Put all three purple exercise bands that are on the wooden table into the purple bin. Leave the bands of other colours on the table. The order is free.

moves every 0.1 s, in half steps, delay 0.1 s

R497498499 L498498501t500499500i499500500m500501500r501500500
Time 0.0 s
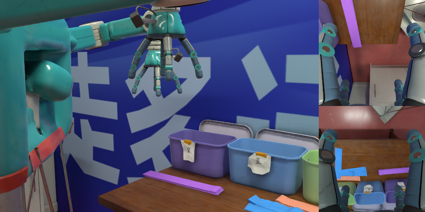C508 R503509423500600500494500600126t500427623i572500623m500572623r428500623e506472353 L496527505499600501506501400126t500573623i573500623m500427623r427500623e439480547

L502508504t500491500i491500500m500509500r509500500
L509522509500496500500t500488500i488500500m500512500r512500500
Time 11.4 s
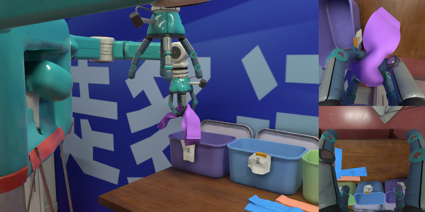C508 R502509423500600500494500600126t500427623i572500623m500572623r428500623e506472353 L521545531509599506515505401006t500501618i518500618m500481620r487500619e447492546

L551464577503502496500
L552482579504502495500
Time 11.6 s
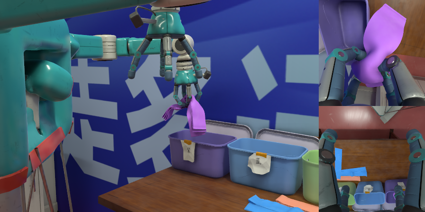C508 R502509423500600500494500600126t500427623i572500623m500572623r428500623e506472353 L527541539510599507515505401006t500501618i518500618m500481620r487500619e450492545

L546494568504500495500
L538498557504500495500
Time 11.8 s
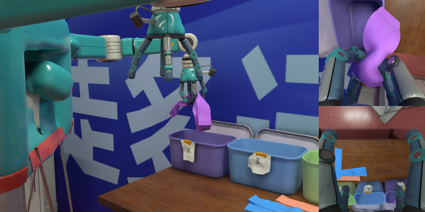C508 R502509423500600500494500600126t500427623i572500623m500572623r428500623e506472353 L533541548512599508515507401006t500501618i518500618m500481620r487500619e454493543

L527498540
L516498528
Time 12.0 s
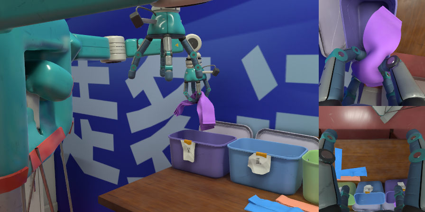C508 R503509423500600500494500600126t500427623i572500623m500572623r428500623e506472353 L536541552512599509515507401006t500501618i518500618m500481620r487500619e457493542

L507498514
hold
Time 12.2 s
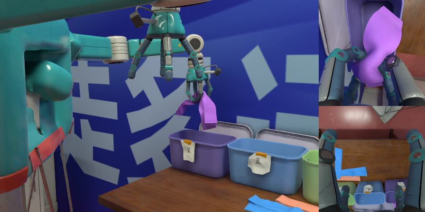C508 R503509423500600500494500600126t500427623i572500623m500572623r428500623e506472353 L537541554512599509515507401006t500501618i518500618m500481620r487500619e459494541

hold
hold
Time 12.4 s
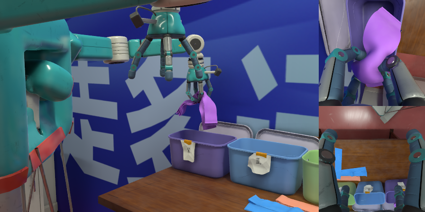C508 R503509423500600500494500600126t500427623i572500623m500572623r428500623e506472353 L537541554512599509515508401006t500501618i518500618m500481620r487500619e459494541

hold
hold
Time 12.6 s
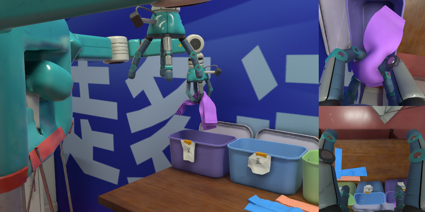C508 R503509423500600500494500600126t500427623i572500623m500572623r428500623e506472353 L537541554513599509515508401006t500501618i518500618m500481620r487500619e459494541

hold
hold
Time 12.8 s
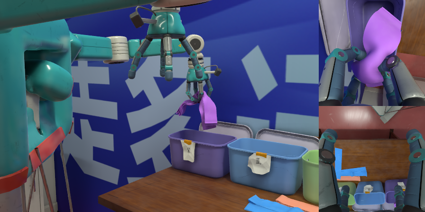C508 R503509423500600500494500600126t500427623i572500623m500572623r428500623e506472353 L537541554513599510515508401006t500501618i518500618m500481620r487500619e459494541

hold
hold
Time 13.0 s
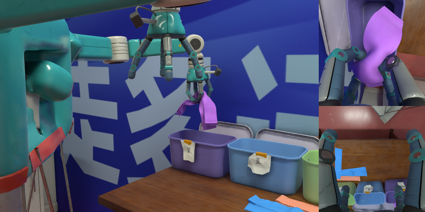C508 R503509423500600500494500600126t500427623i572500623m500572623r428500623e506472353 L537541554513599510515508401006t500501618i518500618m500481620r487500619e459494541

hold
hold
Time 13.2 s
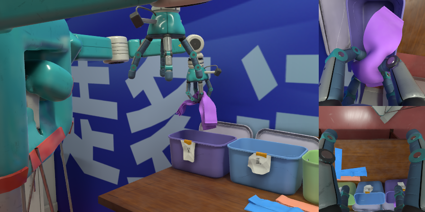C508 R503509423500600500494500600126t500427623i572500623m500572623r428500623e506472353 L537541554513599510515508401006t500501618i518500618m500481620r487500619e459494541

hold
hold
